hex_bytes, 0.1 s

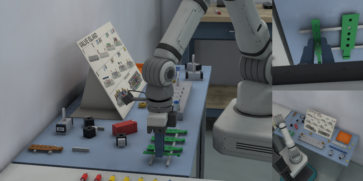R 52 536 1119, 0 100 0, 21 0 98, 13. Camera 566, -1 31 95, 100 2 0

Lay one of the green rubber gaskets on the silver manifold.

80488771E800800800FFF
